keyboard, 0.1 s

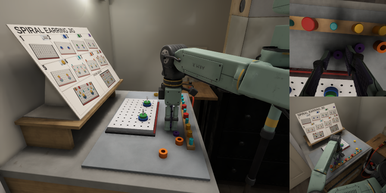R 92 317 512, 0 100 0, -6 0 -100, 36. Base. Camera 345, 0 38 92, 100 1 0

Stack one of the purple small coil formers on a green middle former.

> r1 x36
